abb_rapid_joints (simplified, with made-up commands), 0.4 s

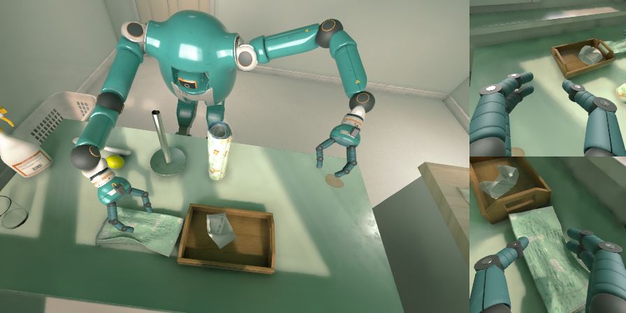R joints 92 24 -14 48 60 -68 42, 772 -28 838, 41 61 -67, 88 -46 12, 60, tips 0 -39 145, 12 38 147, -12 38 147. L joints 40 123 -39 83 2 37 -163, 576 550 974, 76 -31 -58, -37 -93 1, 45, tips 0 32 145, 12 -31 147, -12 -30 147. Torso joints 360. Camera 990 231 1511, -60 2 -80, -10 99 10
T_ROB_R: MoveAbsJ [91.7,23.6,-13.7,47.9,60.2,-67.6,41.9], v10, fine, tool0;
T_ROB_R: g_MoveTo 60.3;
T_ROB_R: Set_thumb [0.0,-39.4,145.3];
T_ROB_R: Set_index [11.5,38.2,146.5];
T_ROB_R: Set_middle [-11.5,37.8,146.6];
T_ROB_L: MoveAbsJ [40.3,122.6,-38.9,83.2,1.8,36.6,-163.5], v10, fine, tool0;
T_ROB_L: g_MoveTo 45.3;
T_ROB_L: Set_thumb [0.0,32.0,145.0];
T_ROB_L: Set_index [11.5,-30.5,146.6];
T_ROB_L: Set_middle [-11.5,-30.4,146.6];
Set_torso [359.8];

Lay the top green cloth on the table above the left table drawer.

T_ROB_R: MoveAbsJ [90.8,23.3,-13.8,47.8,60.1,-66.7,41.3], v40, fine, tool0;
T_ROB_R: g_MoveTo 60.4;
T_ROB_R: Set_thumb [0.0,-39.8,145.3];
T_ROB_R: Set_index [11.5,38.6,146.4];
T_ROB_R: Set_middle [-11.5,37.7,146.6];
T_ROB_L: MoveAbsJ [48.8,132.4,-52.2,88.3,-0.8,29.7,-150.1], v200, fine, tool0;
T_ROB_L: g_MoveTo 45.8;
T_ROB_L: Set_thumb [0.0,32.1,145.0];
T_ROB_L: Set_index [11.5,-30.9,146.5];
T_ROB_L: Set_middle [-11.5,-31.1,146.7];
